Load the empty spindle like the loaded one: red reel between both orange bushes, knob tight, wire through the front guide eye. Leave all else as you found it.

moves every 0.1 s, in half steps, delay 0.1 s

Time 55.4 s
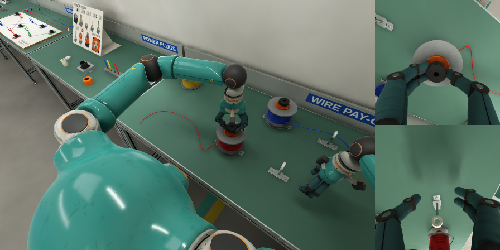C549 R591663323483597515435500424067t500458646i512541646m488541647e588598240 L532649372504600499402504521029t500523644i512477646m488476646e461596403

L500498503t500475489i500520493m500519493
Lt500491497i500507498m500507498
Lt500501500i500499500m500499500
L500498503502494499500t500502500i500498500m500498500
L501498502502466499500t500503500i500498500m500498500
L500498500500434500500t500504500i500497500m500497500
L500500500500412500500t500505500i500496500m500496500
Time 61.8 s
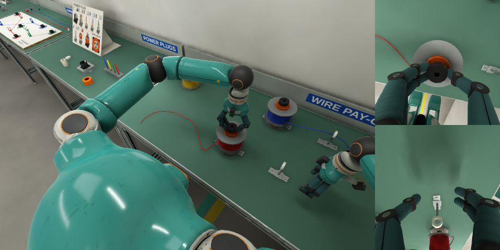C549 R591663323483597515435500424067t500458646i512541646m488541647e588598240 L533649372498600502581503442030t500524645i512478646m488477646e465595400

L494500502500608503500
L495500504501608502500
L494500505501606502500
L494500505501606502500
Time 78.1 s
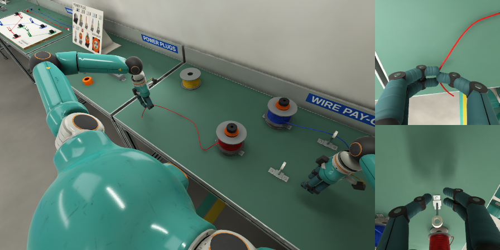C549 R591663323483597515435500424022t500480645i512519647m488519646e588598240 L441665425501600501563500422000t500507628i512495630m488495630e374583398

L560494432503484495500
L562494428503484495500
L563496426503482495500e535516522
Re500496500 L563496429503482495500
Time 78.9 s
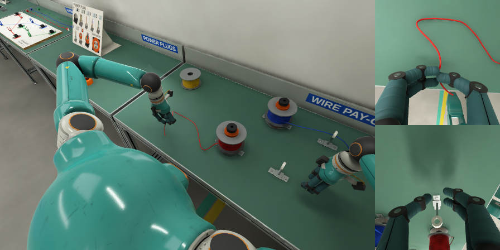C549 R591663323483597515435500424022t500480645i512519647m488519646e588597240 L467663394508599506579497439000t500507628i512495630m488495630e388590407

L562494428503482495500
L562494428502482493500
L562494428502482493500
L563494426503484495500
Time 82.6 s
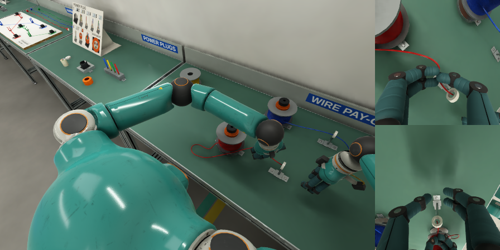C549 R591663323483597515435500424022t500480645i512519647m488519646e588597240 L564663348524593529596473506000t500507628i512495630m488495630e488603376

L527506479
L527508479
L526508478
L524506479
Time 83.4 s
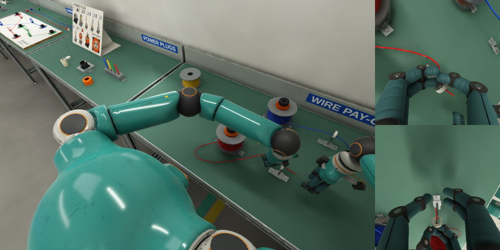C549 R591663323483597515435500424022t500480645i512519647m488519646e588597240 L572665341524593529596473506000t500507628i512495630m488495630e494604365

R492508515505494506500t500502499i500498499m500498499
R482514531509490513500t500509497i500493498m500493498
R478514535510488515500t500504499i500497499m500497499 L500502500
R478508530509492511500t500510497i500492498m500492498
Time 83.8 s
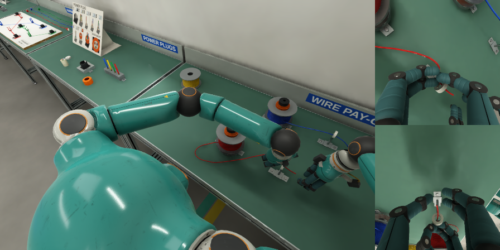C549 R588665327476595518439500421014t500485644i512515645m488515645e589600242 L572665341524593529596473506000t500507628i512495630m488495630e494604365

R477502523504496505500t500500501i500499500m500499500
R479496518t500495502i500503501m500503501
R478494517i500505502m500505502
R479496513
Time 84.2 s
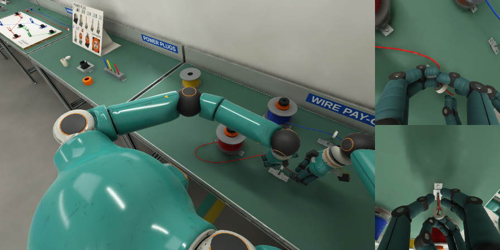C549 R584665332473594520441500419013t500484645i512514646m488515645e589602245 L572665341524593529596473506000t500507628i512495630m488495630e494605365

R487498509
hold
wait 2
R502500499t500504500i500495500m500495500
hold
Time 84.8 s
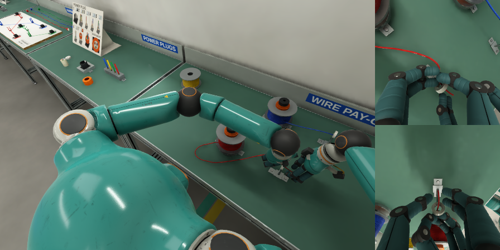C549 R581664333473594520441500419018t500482645i512517647m488517646e589603247 L572665341524593529596473506000t500507628i512495630m488495630e494605365

Rt500505500i500495500m500495500
Rt500504500i500495500m500495500
Rt500504500i500495500m500495500
Rt500504500i500495500m500495500
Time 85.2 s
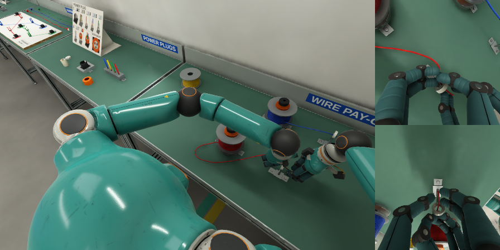C549 R581664333472594520441500419007t500487645i512511647m488511647e589603247 L572665341524593529596473506000t500507628i512495630m488495630e494605365

Rt500504500i500495500m500495500
Rt500504500i500495500m500495500
Rt500505500i500494500m500494500
Rt500506499i500494499m500494499
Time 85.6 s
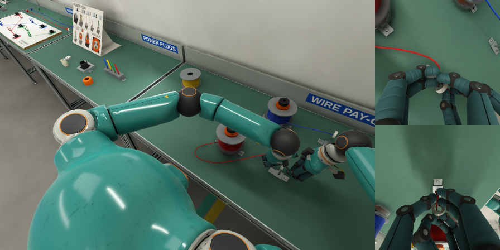C549 R581664333473594520441500419000t500491646i512506647m488507647e589603247 L572665341524593529596473506000t500506628i512495630m488495630e494605365

Rt500507499m500494499
Rt500505498i500495498m500495498
Rt500508496i500492497m500492497 Lm500501500
Rt500509496 L498500501t500501500i500499500m500498500
Lt500506501i500494501m500493501
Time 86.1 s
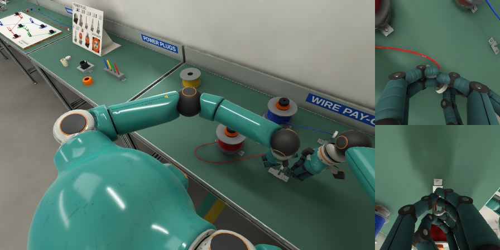C549 R581664333472594520441500419000t500492646i512503648m488504648e589603247 L572665341524593529596473506000t500507628i512495630m488496630e494605365

L498500501t500509501i500490501m500490501
Rm500493497 L497498500
L489486502
R503498497 L479472503
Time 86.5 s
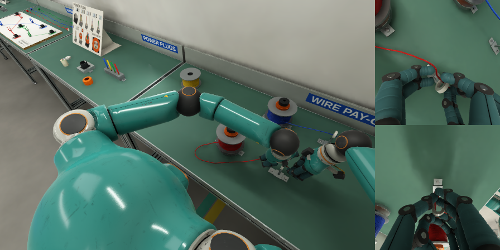C549 R581664333472594520441500419000t500493646i512503648m488503648e589603247 L571665341524593529596473506011t500515629i512487631m488487631e494605365

R514496488497500497500 L473464505m500499500
R526496478493502492500 L470462502
R533498471492504488500 L463452500
R535504470492504488500 L458440497
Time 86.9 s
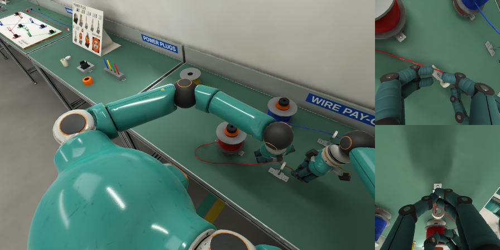C549 R585664330476596517440500420000t500493646i512503648m488503648e589602245 L565657342525593529596473506014t500516629i512485631m488485631e492601371

R539512466489504488500e499486490 L452432497
R545518461487504485500 L452434497
R545522461486504483500 L460444497
R547526459487504482500 L470458497
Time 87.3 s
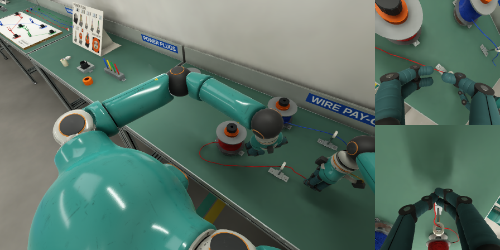C549 R594667322487599510438500422000t500493646i512503648m488503648e589599243 L555643342525593529596472505014t500516629i512485631m488485631e488594377

R547530459488504484500 L483480499
R544530462487504485500
R533526471491504489500
R524522479495502494500
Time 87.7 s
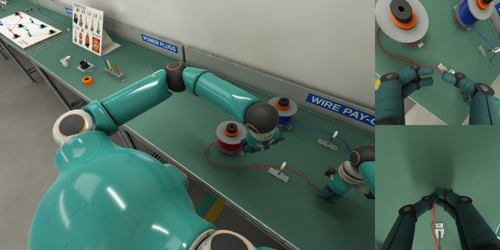C549 R604673314498600501436500424000t500493646i512502648m488503648e589599241 L552639341525593529596473506014t500516629i512485631m488485631e486591379

R520518483
R515516487
R510510494
R503504497
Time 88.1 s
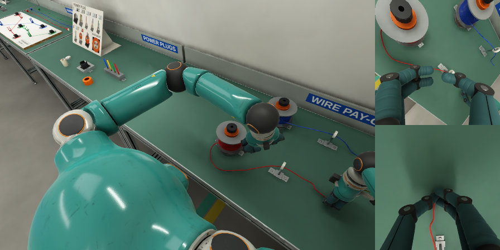C549 R608677310500600500435500424000t500493646i512502648m488503648e588600240 L552639341524593529596473506014t500516629i512485631m488485631e486591379

hold
R500500500
Rt500507497i500495498m500495498 Lt500504500i500496500m500496500
Rt500492502i500510502m500509502 L500498500t500512500i500488500m500488500
R500498500t500464503i500537503m500537503 Lt500518503i500480505m500480505
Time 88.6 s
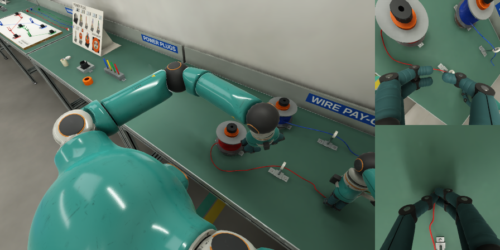C549 R608677310500600500435500424000t500493646i512503648m488503648e588601240 L552639341524593529596473506018t500518629i512483631m488483631e486591379

Rt500447501i500554501m500553501 L500498500t500518508i500481508m500481508
Rt500456498 Lt500512506
Rt500473495i500530495m500530495
R500496500
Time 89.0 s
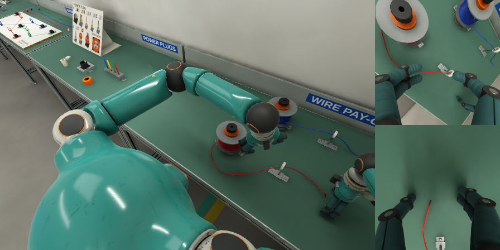C549 R608677310500600500435500424092t500443648i512552650m488552650e588601240 L552639341524593529596473506057t500538636i512463638m488463638e486591379

R500474500
R497450500
R493434495 Lt500500501
R488426486 Lt500501501
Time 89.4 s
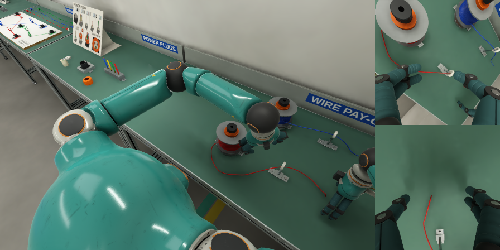C549 R608669310500600500435500424110t500436645i512563646m488563647e588598239 L552639341524593529596473506059t500539637i512462639m488462639e486591379

R482414479e489450472
R478410474
R479422476
R483446480
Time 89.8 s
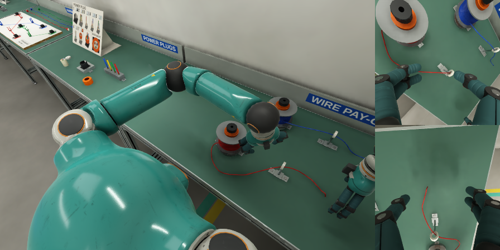C549 R604651306500600500435500424111t500435645i512563646m488563647e586589233 L552639341524593529596473506060t500539638i512462639m488462639e486590379

R494468490
hold
hold
hold
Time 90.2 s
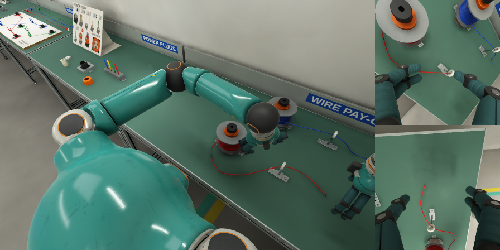C549 R603646304500600500435500424111t500435645i512563646m488563647e585586230 L552639341524593529596473506060t500539638i512462639m488462639e486591379

hold
hold
hold
hold
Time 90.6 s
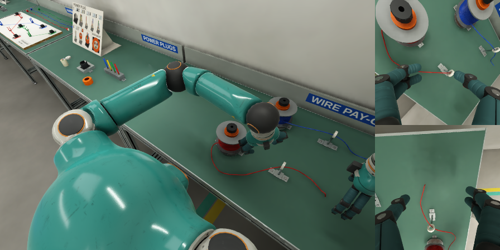C549 R603646304500600500435500424111t500435645i512563646m488563647e585586230 L552639341524593529596473506060t500539638i512462639m488462639e486590379

hold
hold
hold
hold
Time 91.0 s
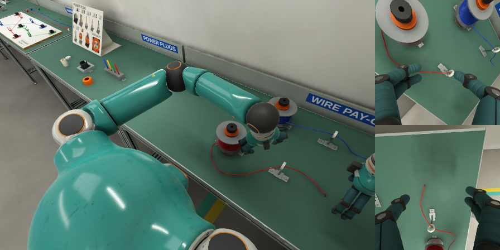C549 R603646304500600500435500424111t500435645i512563646m488563647e585586230 L552639341524593529596473506060t500539638i512462639m488462639e486590379

done
